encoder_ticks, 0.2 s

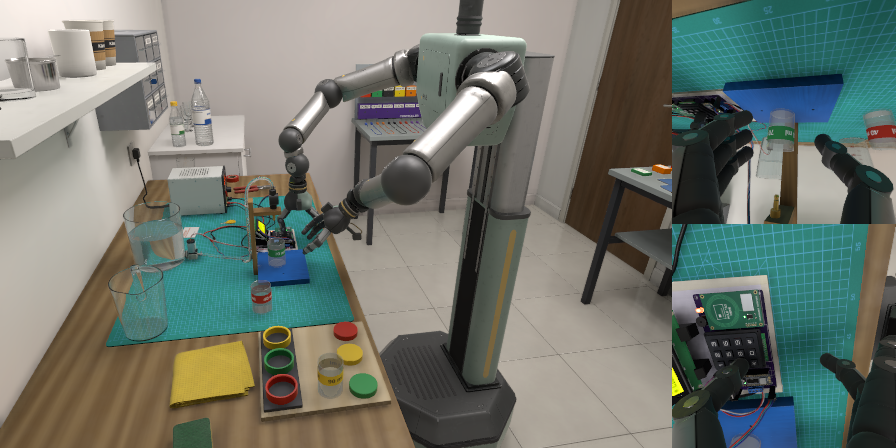R joints 69 30 -99 86 -68 -17 -35, 504 -157 42, 1 0 -100, -100 1 -1, 80, tips 0 -49 145, 23 101 131, 0 48 146, -23 102 129. L joints 61 34 -114 115 4 -69 7, 488 37 97, 69 -17 -70, 24 97 -1, 69, tips 0 44 145, 23 -42 146, 0 -43 146, -23 -42 146. Torso joints 812. Base. Camera 613 1211 710, -15 -89 -42, -99 17 1
2836,2390,919,3028,1269,1856,1650,80,0,-49,145,23,101,131,0,48,146,-23,102,129,2737,2431,747,3356,2099,1267,2122,69,0,44,145,23,-42,146,0,-43,146,-23,-42,146,812,0,0,2048

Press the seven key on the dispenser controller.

2843,2394,924,3040,1256,1861,1659,80,0,-49,145,23,103,129,0,48,146,-23,102,129,2737,2431,747,3356,2098,1267,2122,70,0,44,145,23,-43,146,0,-43,146,-23,-42,146,812,0,0,2048
